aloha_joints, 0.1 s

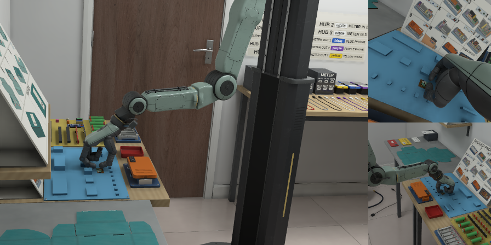R joints 5 8 79 -6 -51 21, 636 -42 5, 3 11 -99, 93 -37 -2, 0, tips 22 42 129, 24 70 130, 8 52 89, -14 49 80. Torso joints 777. Camera 1319 1510 705, -53 -80 -29, -85 53 9
[0.096, 0.134, 1.381, -0.097, -0.883, 0.360, 0.00, 0.022, 0.042, 0.129, 0.024, 0.070, 0.130, 0.008, 0.052, 0.089, -0.014, 0.049, 0.080, 0.777]

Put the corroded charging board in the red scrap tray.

[0.095, 0.135, 1.360, -0.098, -0.862, 0.364, 0.00, 0.022, 0.042, 0.128, 0.024, 0.070, 0.130, 0.008, 0.052, 0.090, -0.013, 0.048, 0.080, 0.777]
